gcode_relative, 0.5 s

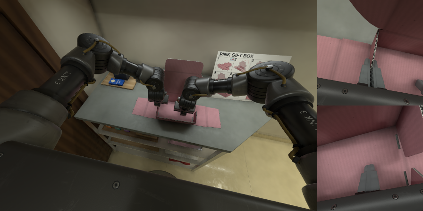R 547 -50 17, 31 0 -95, 0 -100 -1, 0. L 572 100 52, 44 1 -90, 1 -100 0, 3. Base. Head 11 54. Camera 113 15 654, 58 12 -81, 20 -98 0

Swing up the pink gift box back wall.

T1 G91 G1 X-4.2 Y-2.8 Z27.6 A0.8 B0.7 C-0.2 S0.0
T2 G91 G1 X-0.3 Y0.0 Z-0.5 A0.0 B0.0 C0.0 S3.7
